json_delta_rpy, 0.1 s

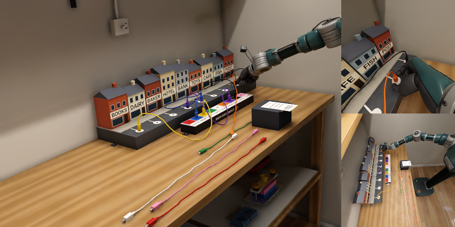R 788 -435 65, 71 14 -69, 21 -98 2, 15, tips 15 26 124, 15 68 125, 7 44 69, -10 41 61, -22 40 56. Base. Camera -160 1148 550, 62 -71 -32, -77 -64 -8

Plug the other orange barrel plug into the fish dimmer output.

{"arm": {"position": {"x": -0.5, "y": -0.4, "z": 0.8}, "middle": {"middle_x": 0.4, "middle_y": -0.4, "middle_z": 0.9}}}
